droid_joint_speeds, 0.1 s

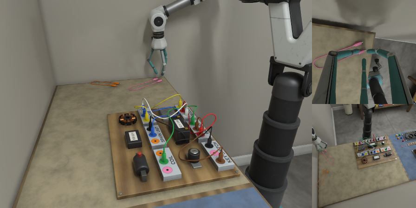R joints 86 125 -111 98 -99 70 16, 86 -684 45, -13 -8 -99, -76 65 4, 29, tips 0 -22 200, 16 9 200, -19 11 199. Torso joints 462. Base. Camera 785 384 474, -48 -76 -44, -85 53 0

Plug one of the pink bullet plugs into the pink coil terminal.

[0.00, 0.00, -0.01, -0.01, 0.00, -0.01, 0.00, 0.83, 0.000, 0.000, 0.000, 0.000, 0.000, 0.000, 0.000, 0.000, 0.000, 0.000, 0.000, 0.000, 0.00]
